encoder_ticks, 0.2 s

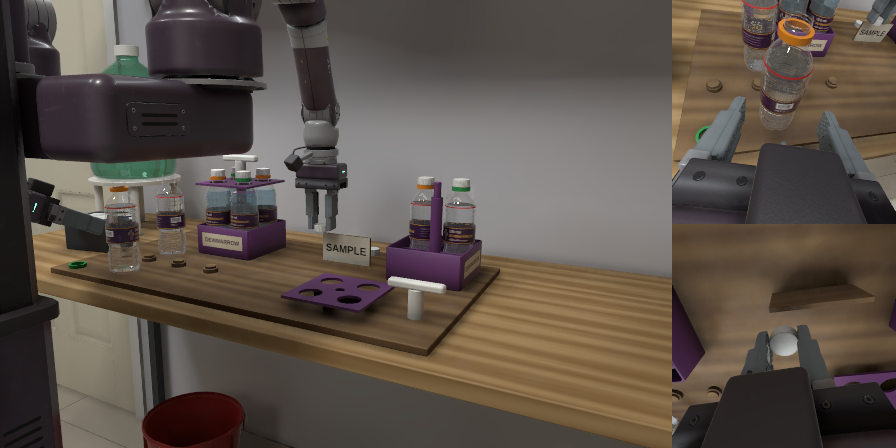R joints -15 54 27 68 -1 30 11, 525 -72 98, 2 0 -100, 7 -100 0, 30. L joints 110 48 68 97 -108 -50 -35, 223 254 120, 87 -25 -42, -27 -96 1, 80. Torso joints 810. Base. Camera -407 -617 315, 86 47 -20, 48 -88 0
1883,2659,2351,2826,2039,2385,2174,30,3305,2597,2817,3154,824,1475,1655,80,810,0,0,2048

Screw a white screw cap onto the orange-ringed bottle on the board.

1847,2616,2360,2863,2037,2389,2040,24,3305,2597,2817,3154,825,1475,1655,80,810,0,0,2048
